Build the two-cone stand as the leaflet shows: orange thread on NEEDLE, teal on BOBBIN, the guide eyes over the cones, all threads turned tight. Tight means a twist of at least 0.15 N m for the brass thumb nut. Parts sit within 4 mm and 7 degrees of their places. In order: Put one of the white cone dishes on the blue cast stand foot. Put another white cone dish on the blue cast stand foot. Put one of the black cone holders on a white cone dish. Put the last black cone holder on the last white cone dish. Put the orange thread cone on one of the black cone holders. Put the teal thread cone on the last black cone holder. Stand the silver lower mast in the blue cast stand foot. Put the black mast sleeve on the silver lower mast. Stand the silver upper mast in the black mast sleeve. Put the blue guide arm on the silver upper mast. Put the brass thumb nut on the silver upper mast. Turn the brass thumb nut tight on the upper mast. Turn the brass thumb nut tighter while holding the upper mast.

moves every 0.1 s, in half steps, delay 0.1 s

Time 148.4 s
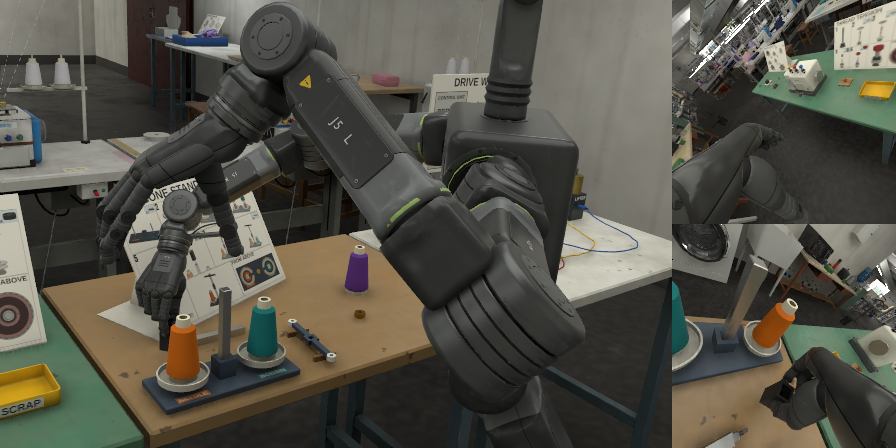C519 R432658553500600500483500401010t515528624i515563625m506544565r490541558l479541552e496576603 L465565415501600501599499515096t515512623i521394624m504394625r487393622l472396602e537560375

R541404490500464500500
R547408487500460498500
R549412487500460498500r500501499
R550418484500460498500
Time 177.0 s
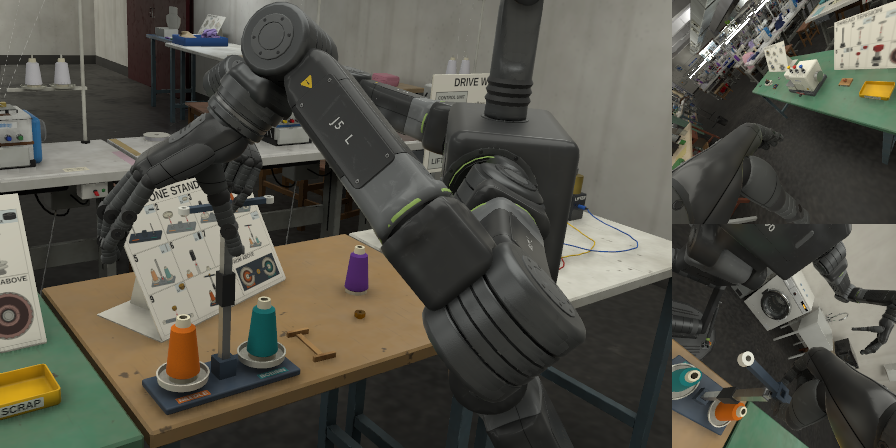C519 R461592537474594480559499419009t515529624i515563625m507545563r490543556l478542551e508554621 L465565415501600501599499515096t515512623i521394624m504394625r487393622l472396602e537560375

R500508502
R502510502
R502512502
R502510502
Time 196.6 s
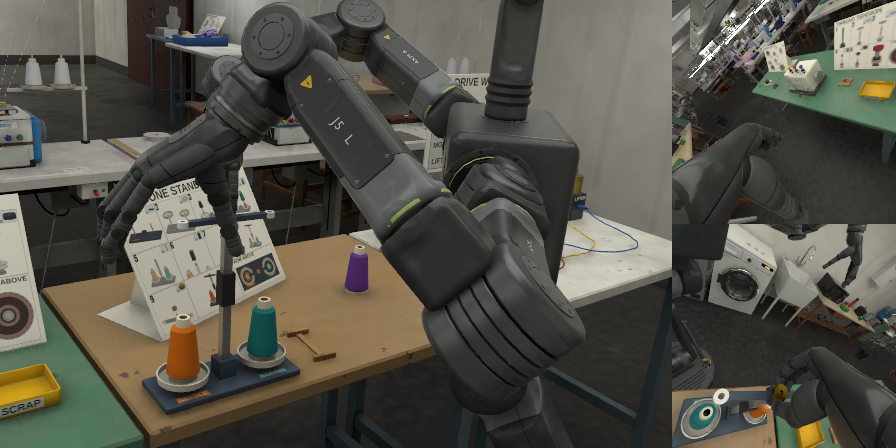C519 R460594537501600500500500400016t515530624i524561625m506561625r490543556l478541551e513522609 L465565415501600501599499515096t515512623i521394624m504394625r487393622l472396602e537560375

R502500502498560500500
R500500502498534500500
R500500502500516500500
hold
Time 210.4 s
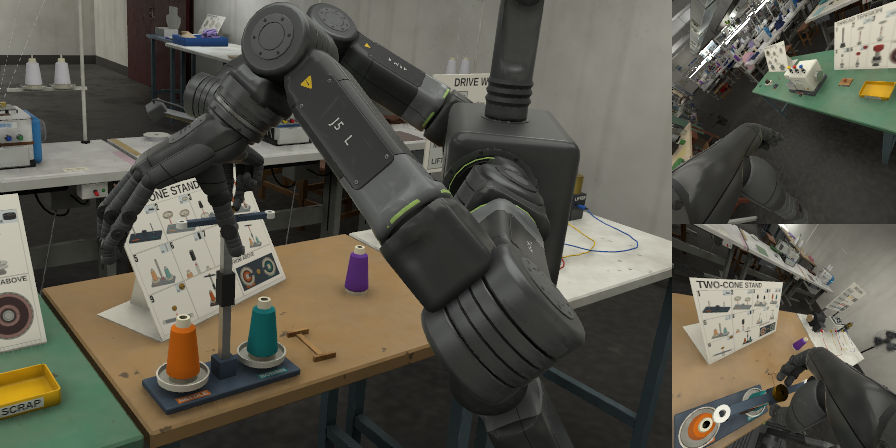C519 R460594537500600500509500600033t515523625i524571626m506571625r490540566l478539559e497524575 L465565415501600501599499515096t515512623i521394624m504394625r487393622l472396602e537560375

R502498502500374500500
R502498502500374500500
R502498502500378500500
R500498502500394500500
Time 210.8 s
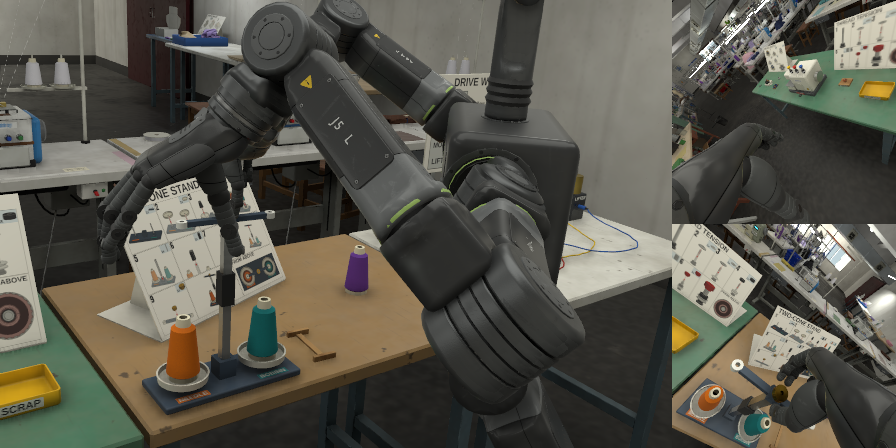C519 R460594537500600500433500575033t515523625i524571626m506571625r490540566l478539559e502521589 L465565415501600501599499515096t515512623i521394624m504394625r487393622l472396602e537560375

R500498502500416500500
R500500502498450500500
R502500502498478500500
hold
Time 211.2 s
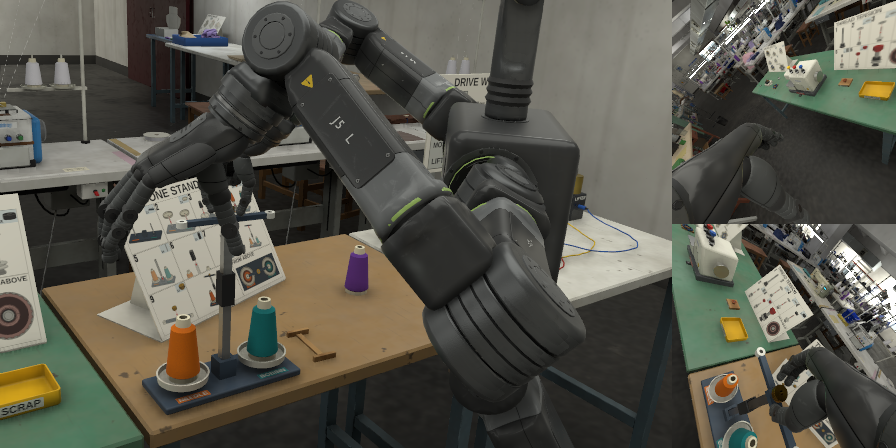C519 R460594537500600501403500526033t515523625i524571626m506571625r490540566l478539559e507524604 L465565415501600500599499515096t515512623i521394624m504394625r487393622l472396602e537560375

R500498502
hold
Rt500506500i500493500m500495500
hold
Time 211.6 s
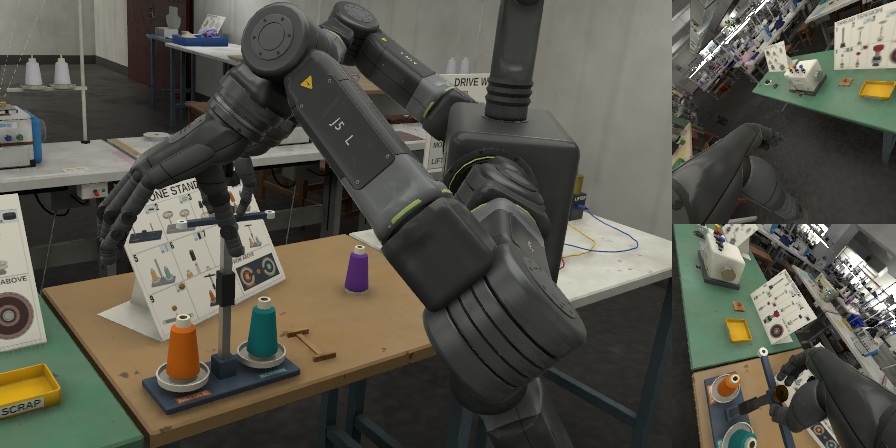C519 R460594536500600500403500524033t515523625i524571626m506571625r490540566l478539559e507524604 L465565415501600501599499515096t515512623i521394624m504394625r487393622l472396602e537560375

Rt500506500i500493500m500495500
Rt500505500i500493500m500494500
Rt500505500i500493500m500495500
Rt500500499i500498499m500494500
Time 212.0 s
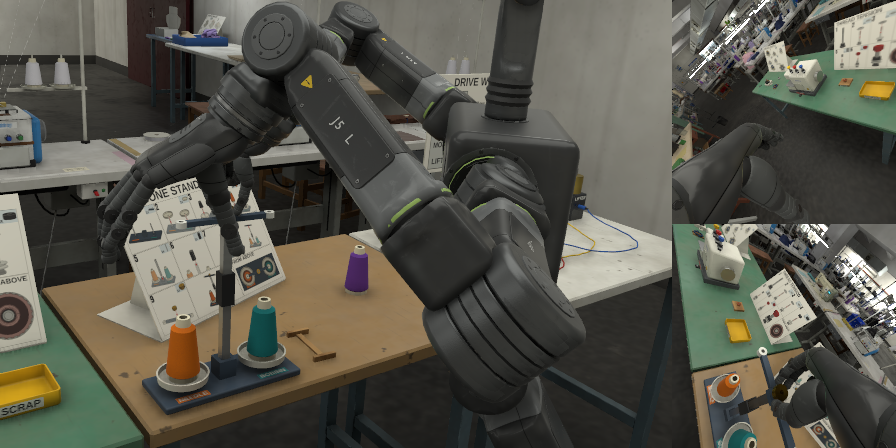C519 R460594537500600500403500524020t515529625i524563626m506565626r490540566l478539559e507524605 L465565415501600501599499515096t515512623i521394624m504394625r487393622l472396602e537560375

Rt501506498i499496498m500498499
Rt501513497i499494498m500496498r500500498l501500499
Rt502519495i499491498m500495497r500500497l501500497
Rt501514496i499492498m500495498
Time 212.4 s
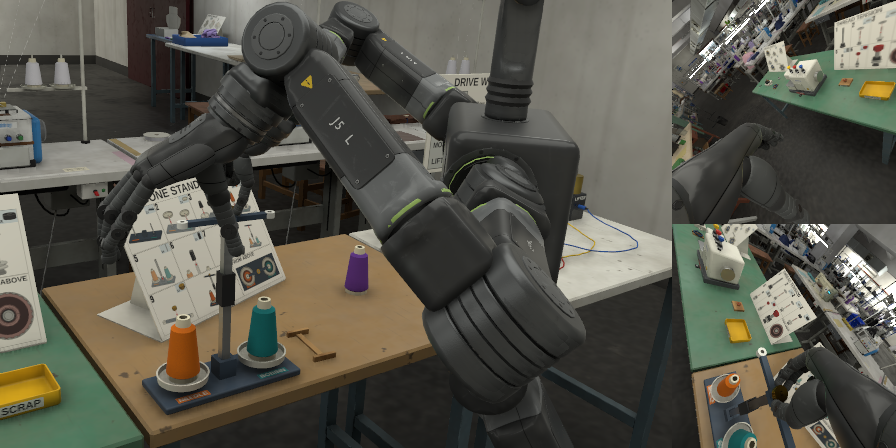C519 R460594537500600500403500524017t515529625i524561626m506562626r490540565l479539559e507524604 L465565415501600501599499515096t515512623i521394624m504394625r487393622l472396602e537560375

R502498502500512500500r500500497l501500497
R502498502500536500500r500500497
R500498502500568500500t502513496m499494497l500500498
R500498500500598500500r500500497l500500498
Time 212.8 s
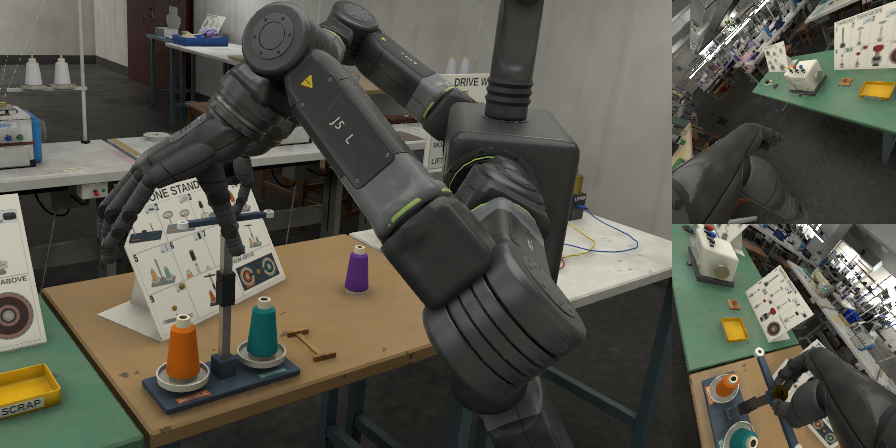C519 R461594537500600500406500533016t514530624i524561626m507562626r491540561l479539555e506524602 L465565415501600500599499515096t515512623i521394624m504394625r487393622l472396602e537560375

R500498500500618500500t504515496i498492497m499493497l500500498
R500500500500626500500t504517495i498491497r499501497l500501498
R500500502502626500500t504518495i498490497m500493497e468510410
R503500504502626498500l500501499e479502414
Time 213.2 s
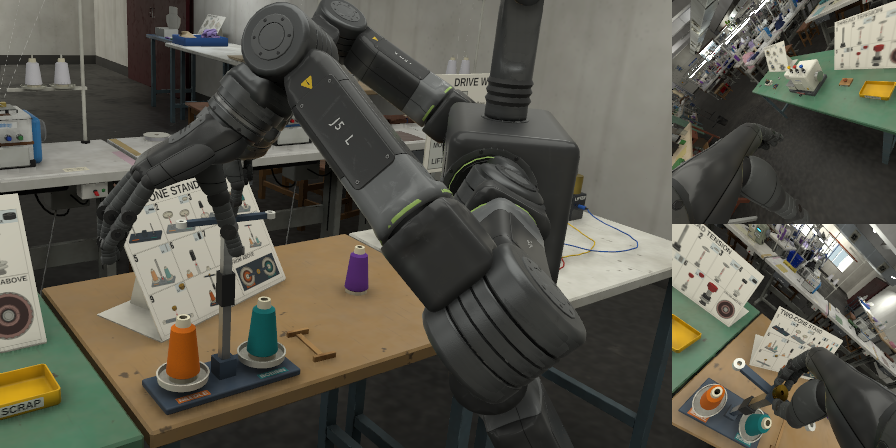C519 R460594536499600500449500586016t514531624i524560626m506562625r491540558l479540553e500523586 L465565415501600501599499515096t515512623i521394624m504394625r487393622l472396602e537560375

R503498504500624500500r500501499l500501499e485504425
R501498504500624500500
R501500504500624500500
R501498504500626500500t505518494r500502499l500501499e482534485
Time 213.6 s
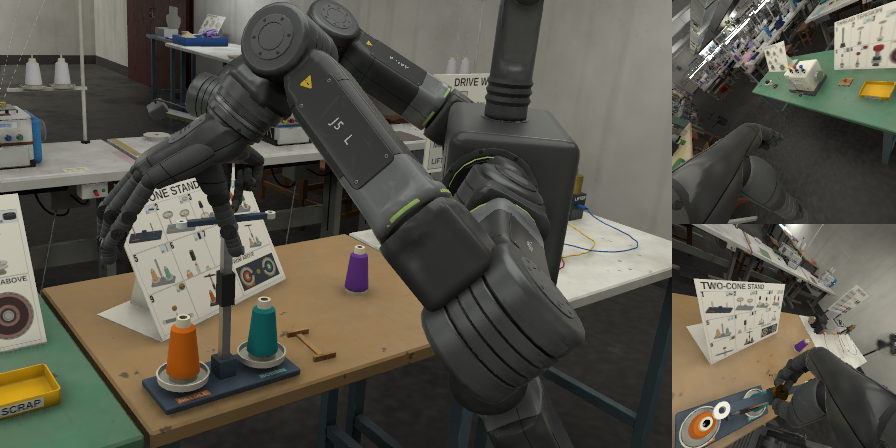C519 R460594537500600501527500596015t514531624i525560626m506562625r490541557l478541552e496524573 L465565415501600500599499515096t515512623i521394624m504394625r487393622l472396602e537560375

R502500502500624500500
R502500502498624500500
R502498502498624500500
R503498504498626500500
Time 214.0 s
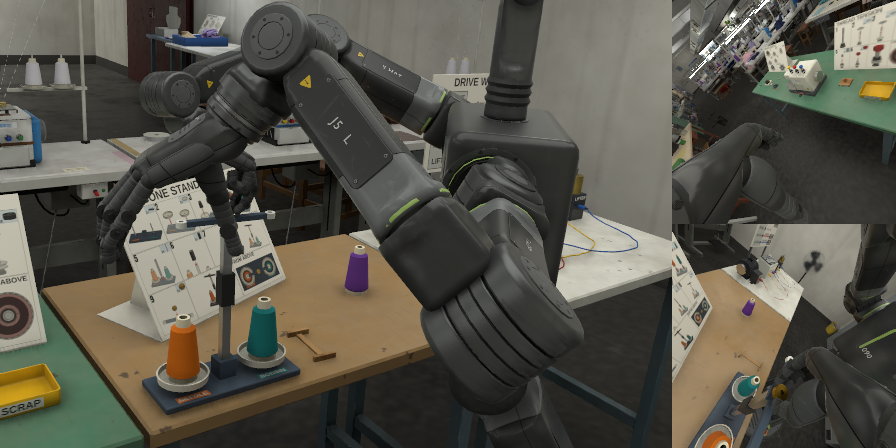C519 R460594537500600501588499547015t515531624i525560626m506562625r490543556l478542551e493530572 L465565415501600501599499515096t515512623i521394624m504394625r487393622l472396602e537560375

R503498504500626500500
R503500504500626500500
R503498504500624502500
R503498504498626502500
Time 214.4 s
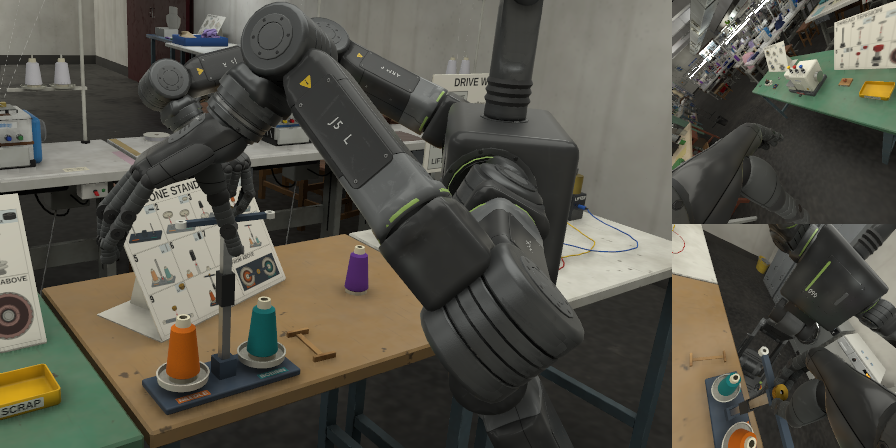C519 R460594537501600501595499468015t515531624i525560626m506562625r490543556l478542551e495531585 L465565415501600501599499515096t515512623i521394624m504394625r487393622l472396602e537560375

R504498501498624502500
R502498502498626502500
R502498502498624502500e572460576
R502498502498626502500e574458564
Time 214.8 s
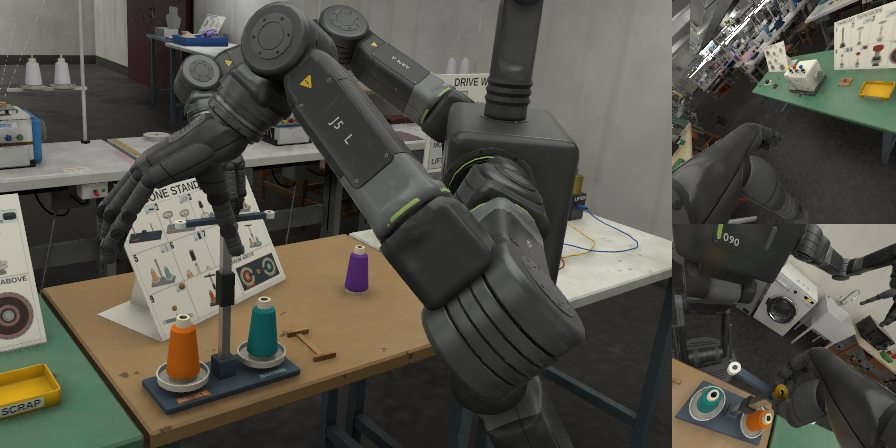C519 R460594537501600501541500409015t515531624i525560626m506562625r490543556l478542551e505525602 L465565415501600501599499515096t515512623i521394624m504394625r487393622l472396602e537560375

R504498501498616502500i497489496e568450538
R504498501498598502500
R504498501499568504500e542440482
R502498502500534502500
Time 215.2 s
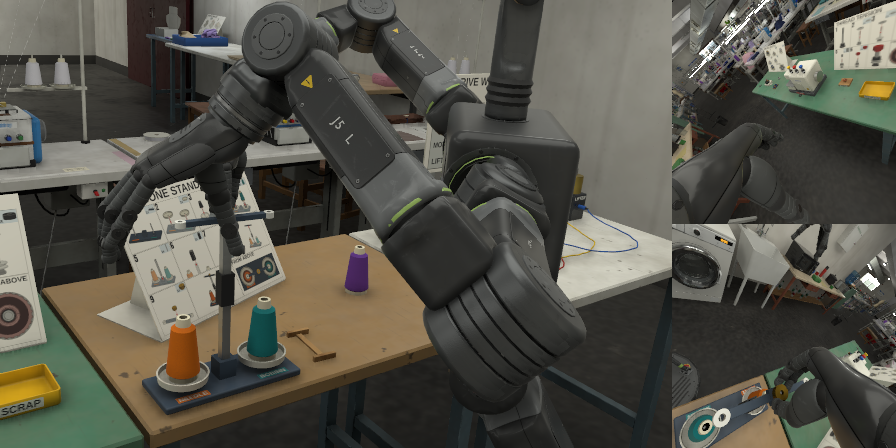C519 R460594537501600499468500405015t515531624i524561626m506562625r490543556l478542551e517516609 L465565415501600501599499515096t515512623i521394624m504394625r487393622l472396602e537560375

hold
hold
hold
hold
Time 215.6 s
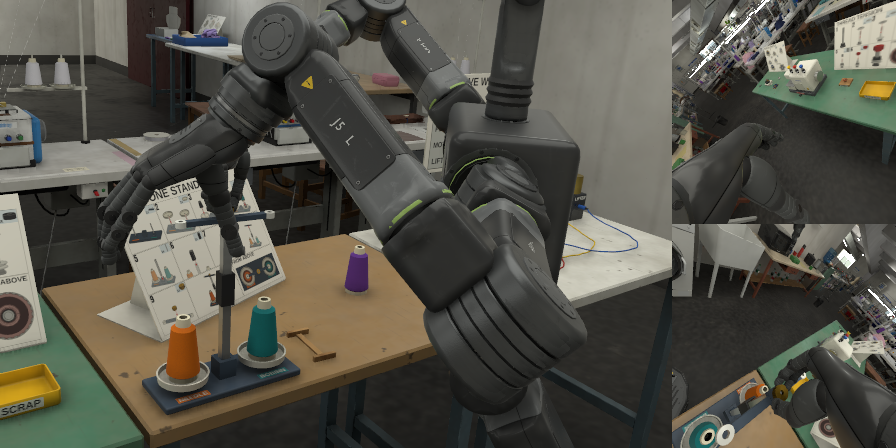C519 R460594537500600499454500411015t515531624i524561626m506562625r490543556l478542551e520512608 L465565415501600501599499515096t515512623i521394624m504394625r487393622l472396602e537560375

hold
Rt503513496i499491497m500495498
Rt501505499i500497499m500498499
Rt500499500i500501500m500501500
Rt500499500i499502500
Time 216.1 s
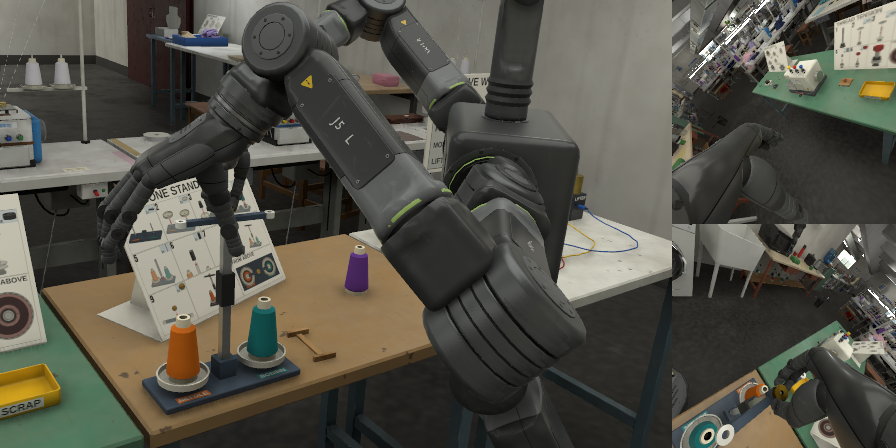C519 R460594537500600500454500411017t515530625i525561626m506563625r490543556l478542551e520512608 L465565415501600501599499515096t515512623i521394624m504394625r487393622l472396602e537560375

Rt500499500i499502500m500502500
Rt500498500i499502500m500502500
Rt500495500i500507500m500506500r500499501l500499501
Rt501493500i500509499m500507500r500499502
Rt501496500i500506499m500505500r500498506l501498505
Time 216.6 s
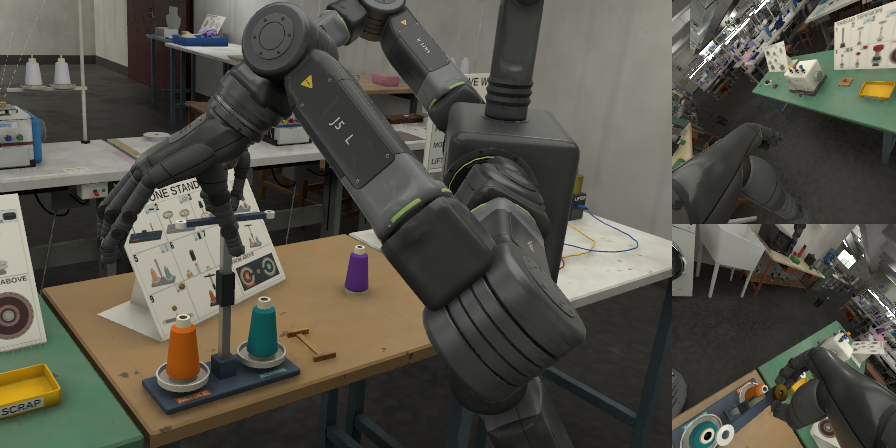C519 R460594537500600500454500411024t514527625i523565626m506566625r490543556l478542551e520512607 L465565415501600501599499515096t515512623i521394624m504394625r487393622l472396602e537560375

Rr500499504l501499503
Rr500497504l501499506
R502498502r500498503
R502498502500496500500r500499503l500499504
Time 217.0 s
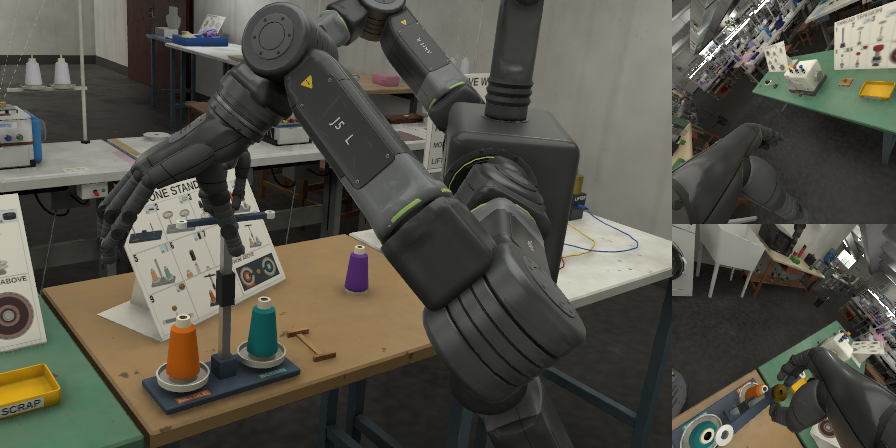C519 R460594537500600500454500411033t515523625i523571625m506571625r490541561l479540555e520512607 L465565415501600501599499515096t515512623i521394624m504394625r487393622l472396602e537560375

R502498502500476500500r500500502l500500502
R500498502500448500500r500500502l500500501
R498500502500416500500r500501501
R499500504500392500500r500501501
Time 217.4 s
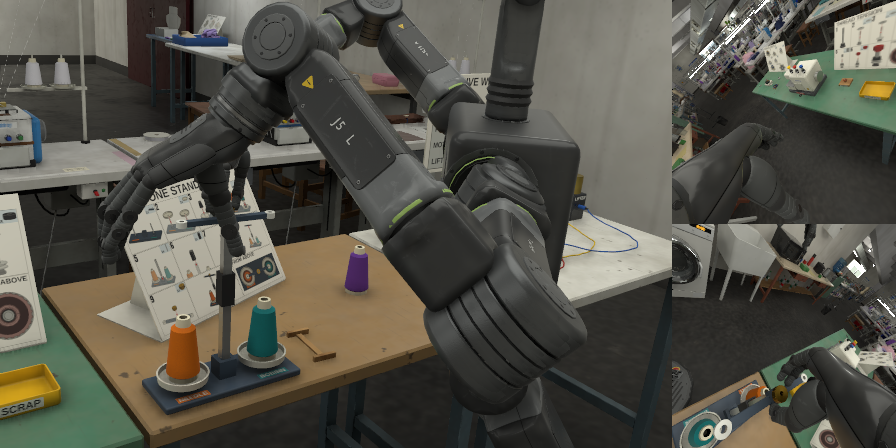C519 R461594537500600500467500405033t515523625i523571625m506571625r490539565l479539559e518516610 L465565415501600501599499515096t515512623i521394624m504394625r487393622l472396602e537560375

R499500504500378500500r500501501
R500498500500374498500
R502498498500372498500
R504498499500372498500e433534403
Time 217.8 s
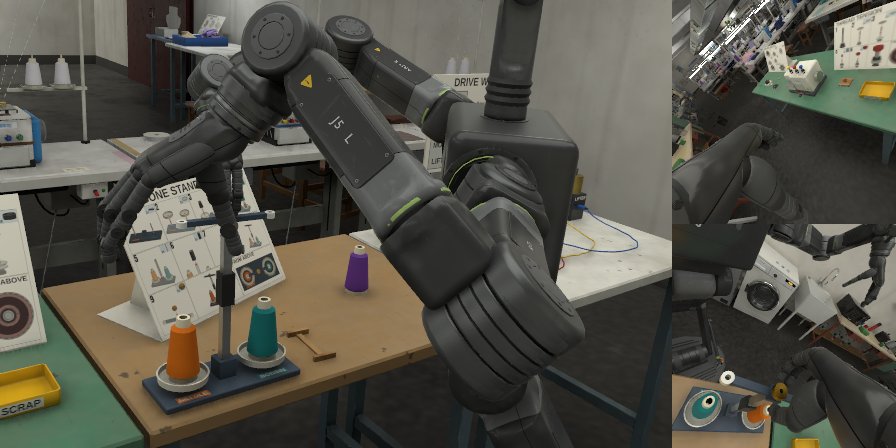C519 R460594537500600500540500408033t515523625i523571625m506571625r490540566l479539559e505532607 L465565415501600500599499515096t515512623i521394624m504394625r487393622l472396602e537560375

R504500501500374500500
R504498501502372500500
R502500502502374500500
R502498500502374500500e479498410
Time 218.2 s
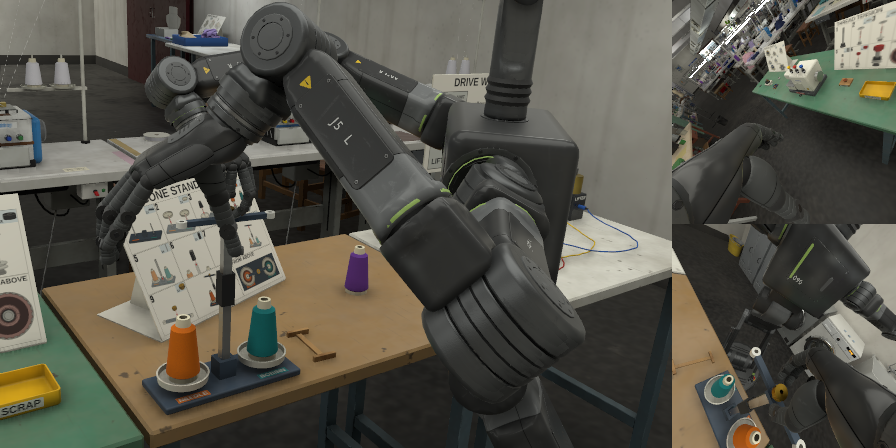C519 R460594537500600499594499467033t515523625i523571625m506571625r490540566l479539559e494538590 L465565415501600501599499515096t515512623i521394624m504394625r487393622l472396602e537560375

R502498500502374502500e492474420
R502496500502374502500e506454432
R504496501502372502500e516438445
R505498503502372502500
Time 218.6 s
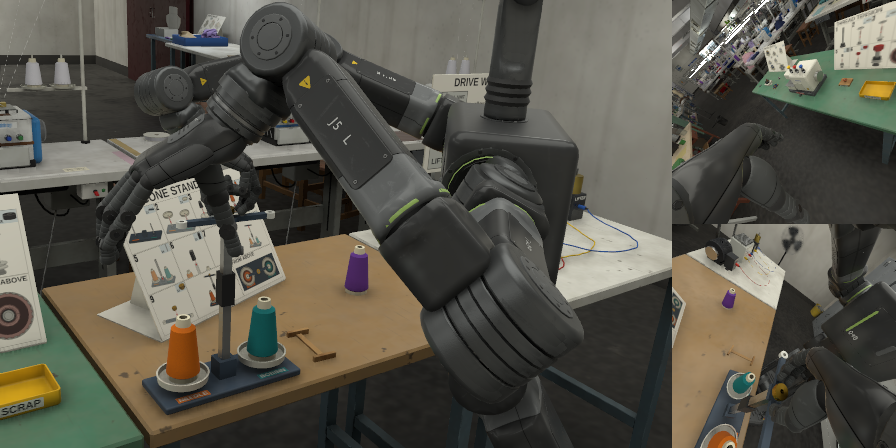C519 R460594537501600499589500546033t515523625i523571625m506571625r490540566l479539559e492535576 L465565415501600501599499515096t515512623i521394624m504394625r487393622l472396602e537560375

R503498504502372502500e523448491
R503498504502374500500
R500496502502374500500
R502498502500374500500
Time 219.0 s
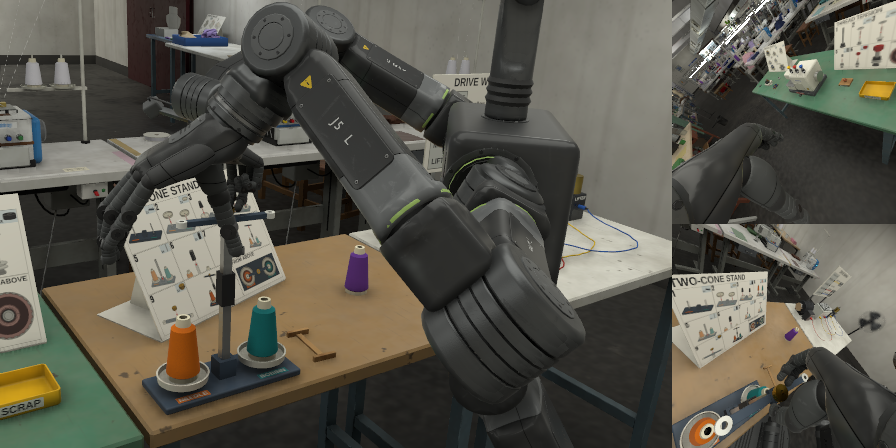C519 R460594537500600500526500597033t515523625i523571625m506571625r490540566l479539559e496525573 L465565415501600501599499515096t515512623i521394624m504394625r487393622l472396602e537560375

R502498502500376500500
R502498502500376500500
R502498502500374500500
R502498502500378500500
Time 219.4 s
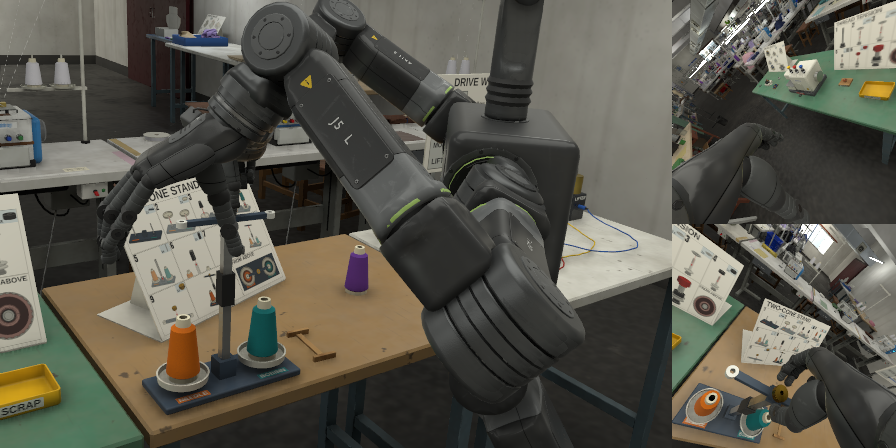C519 R460594537500600501447499585033t515523625i523571625m506571625r490540566l479539559e501521585 L465565415501600501599499515096t515512623i521394624m504394625r487393622l472396602e537560375

R502498502500394500500
R500498502498414500500
R500500502498448500500
hold
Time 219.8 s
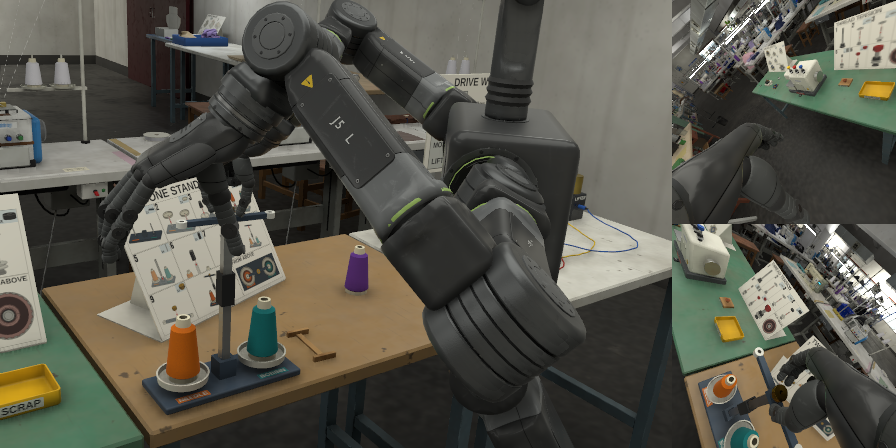C519 R461594537500600501404500529033t515523625i523571625m506571625r490540566l479539559e507524603 L465565415501600501599499515096t515512623i521394624m504394625r487393622l472396602e537560375

hold
hold
Rt500506500i500496500m500495500
hold
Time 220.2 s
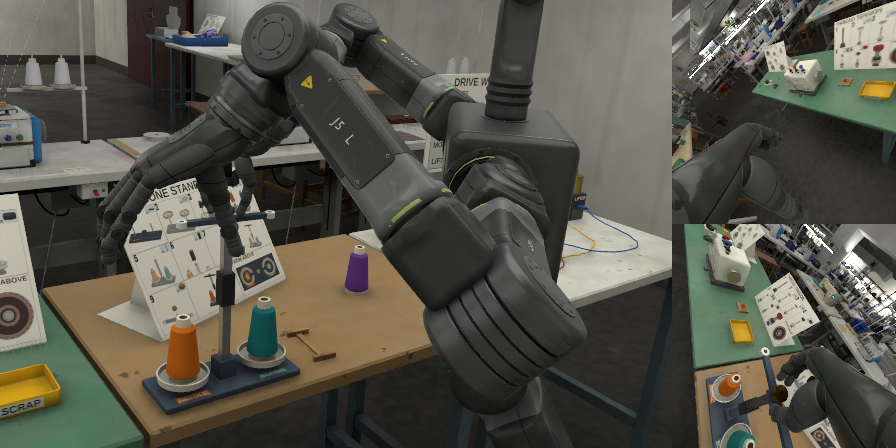C519 R460594536499600500402499519033t515523625i523571625m506571625r490540566l479539559e508525606 L465565415501600501599499515096t515512623i521394624m504394625r487393622l472396602e537560375

Rt500506500i500496500m500495500
Rt500505500i500496500m500495500
Rt500505500i500496500m500495500
Rt500502500i500496500m500495500
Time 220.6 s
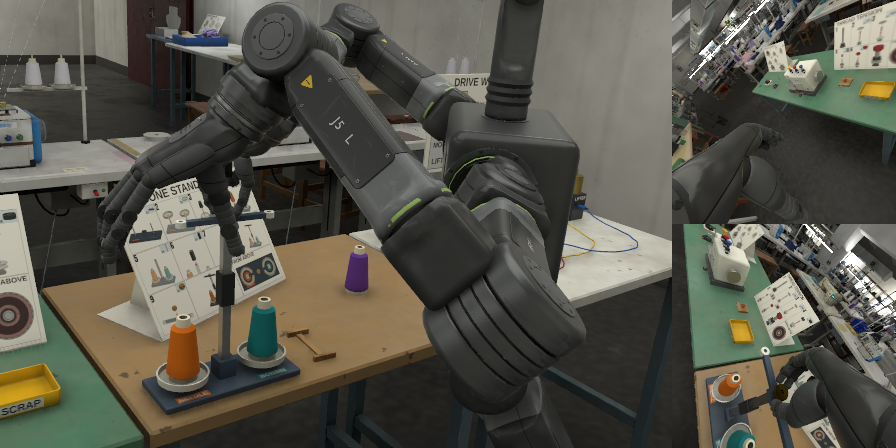C519 R460594537500600500402500520021t515529625i523566625m506565625r490540566l479539559e508525606 L465565415501600501599499515096t515512623i521394624m504394625r487393622l472396602e537560375

Rt500500499i500495500m500500499
Ri500495500m500501499
Rt500506499i500499500m500497499
Rt501513498i499498499m500494499r500500498l500500499
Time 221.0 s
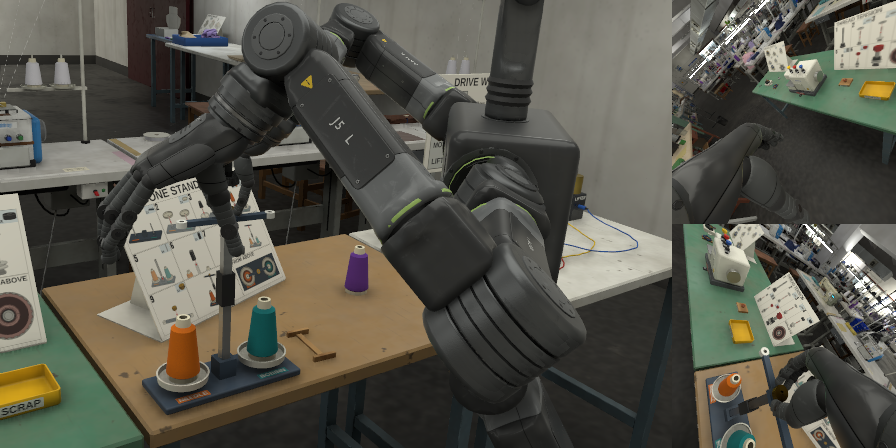C519 R460594537500600500402500520020t515528625i524561626m506564625r490540566l479539559e508525606 L465565415501600501599499515096t515512623i521394624m504394625r487393622l472396602e537560375

Rt501514497m500493498r500500497l501500497
Rt501513496i499495498
R500498502500514500500t501513496m499492497r500500497l501501497
R500498502500538500500r500500497
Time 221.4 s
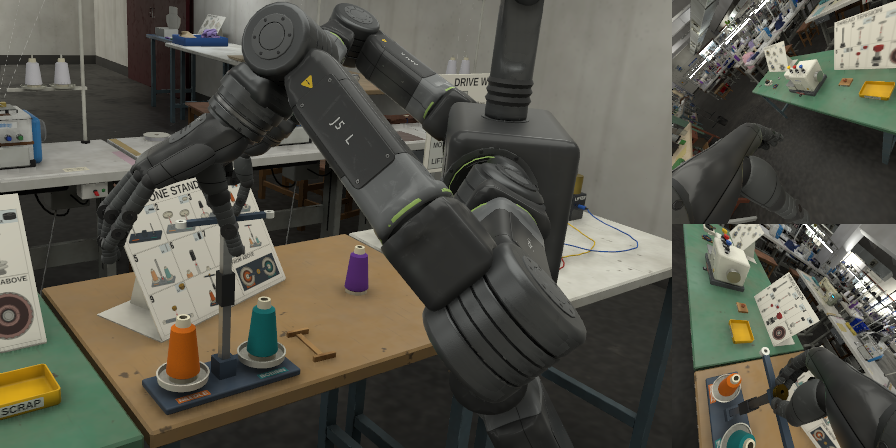C519 R460594537500600500402500520017t516531625i523562625m507564626r491540563l479539557e508525606 L465565415501600501599499515096t515512623i521394624m504394625r487393622l472396602e537560375

R500498502500568500500l500500498
R500498502500598500500r500500497l500500498
R500498500500616500500t501514496m500491497l500500498e463488398
R502498500500624500500t501515495i499494498m500490496r499501497l500501498
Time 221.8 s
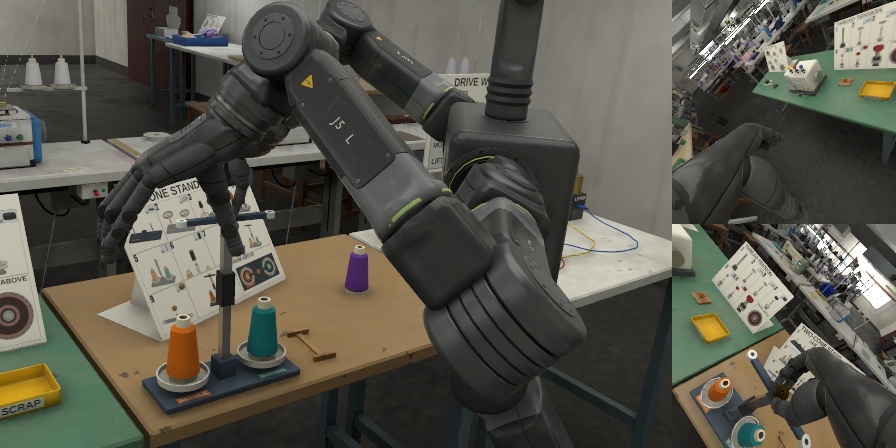C519 R460594537500600500422500563016t515531625i523562625m506563626r491540560l479540554e504523596 L465565415501600500599499515096t515512623i521394624m504394625r487393622l472396602e537560375

R502498502500626500500t501517495i499493498l500501498
R503500504500626500500m500489496e474510417
R501500506500626500500r500501499l500501498e482504422
R501498504500626500500t501518494
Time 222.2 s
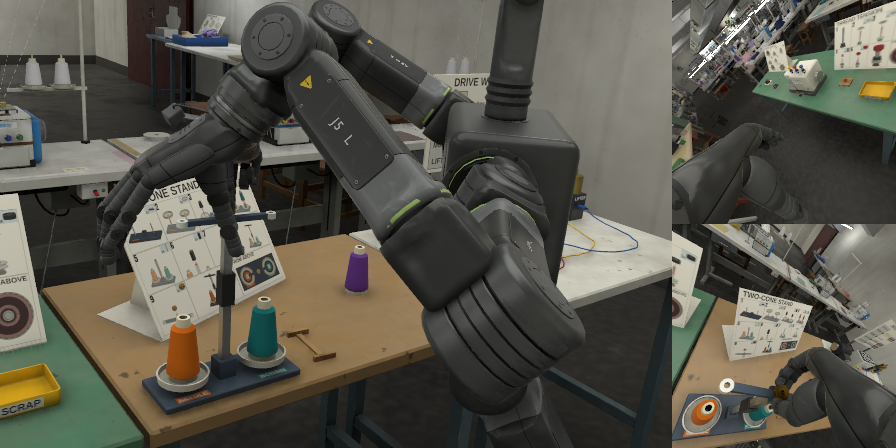C519 R460594537500600500492500600016t515531625i523561625m507563626r490541557l478541552e498524579 L465565415501600501599499515096t515512623i521394624m504394625r487393622l472396602e537560375

R502498502500626500500
R502500502500624498500t502518494m499489495r500501499
R501500504500624500500e485532496
R501498504500624500500
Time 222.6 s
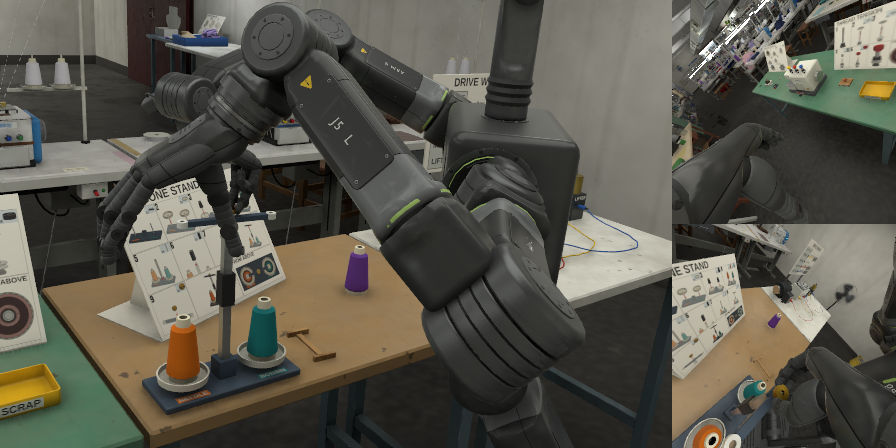C519 R460594537500600501568499574016t515531625i524561625m507563626r490542556l478542551e495528571 L465565415501600501599499515096t515512623i521394624m504394625r487393622l472396602e537560375

R503498504498624500500
R502498502498624500500
R503498504498624500500
R502498502500624500500
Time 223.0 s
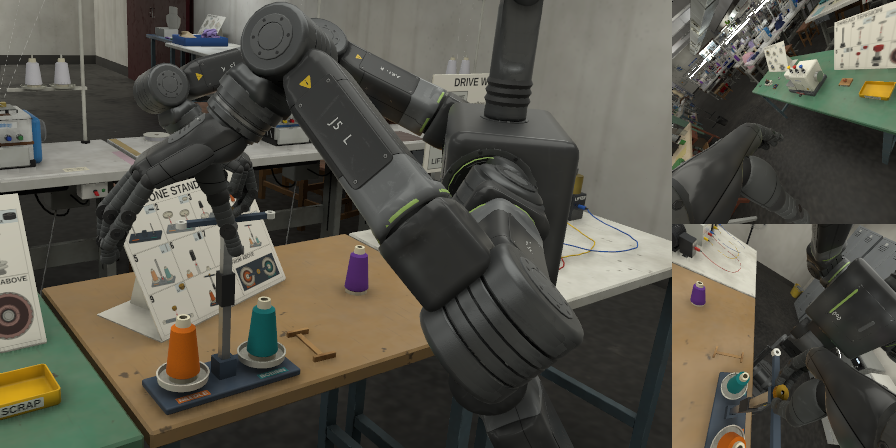C519 R460594537501600500600499502016t515531625i524561625m507563625r490542556l478542550e493532577 L465565415501600501599499515096t515512623i521394624m504394625r487393622l472396602e537560375

R505498503500626500500
R504498501500624502500
R504498501498626502500
R504498501498624502500
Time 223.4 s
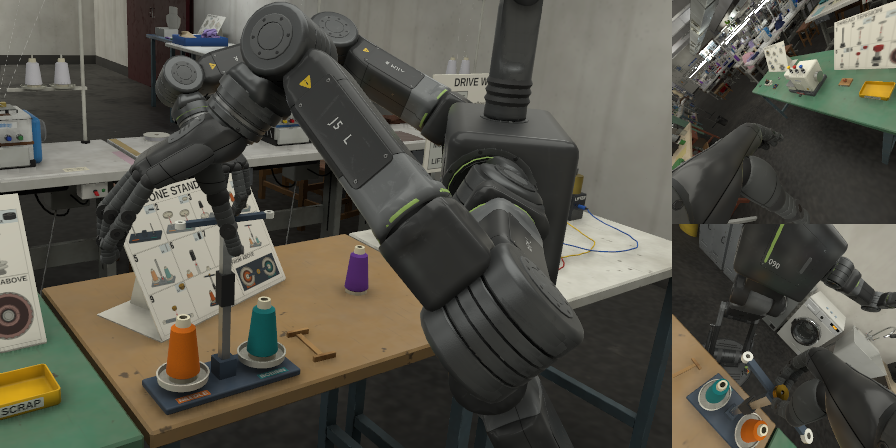C519 R460594537501600501570500429016t515531625i524561625m507563625r490542556l478542550e499529593 L465565415501600501599499515096t515512623i521394624m504394625r487393622l472396602e537560375

R503498504498626502500e573460580
R503498504498624502500e573460568
R504498501498616502500e568458547
R504498499498598502500e557446514
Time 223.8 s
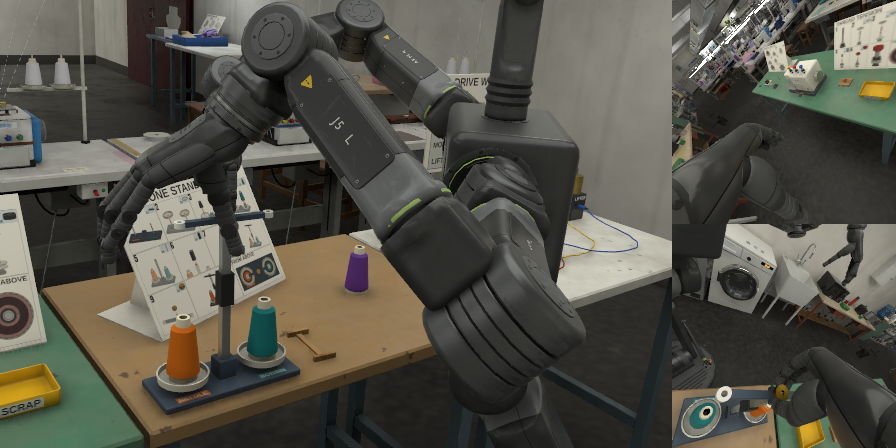C519 R460594537501600500496500400016t515531625i524561625m507563625r490542556l478542550e511522608 L465565415501600501599499515096t515512623i521394624m504394625r487393622l472396602e537560375

R504498499498568502500
R502498502498534502500
R502498502500512502500t501512497i499497499m499491497r500501500
hold
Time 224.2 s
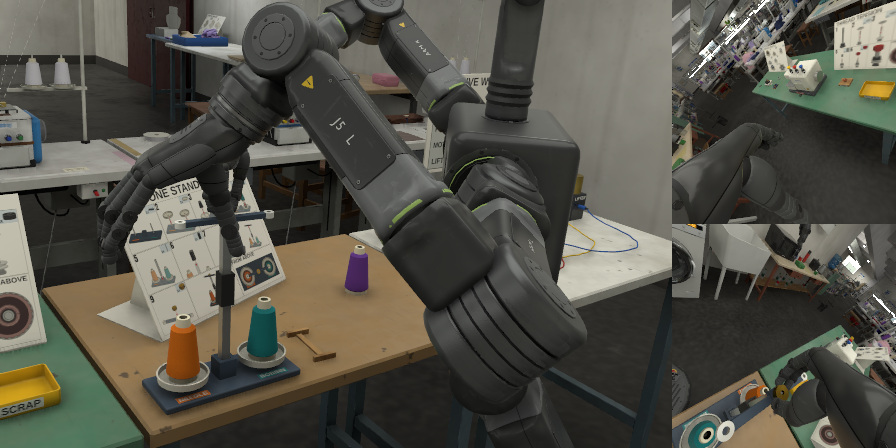C519 R460594537500600499458499409016t515531625i524561625m507563625r490542556l478542550e519513608 L465565415501600501599499515096t515512623i521394624m504394625r487393622l472396602e537560375

Rm499491496
Rt501510497i500497499m500493497
Rt500503499i500499500m500498499
Rt500499500i500501500m500501500
Rt500499500i500502500m500502500
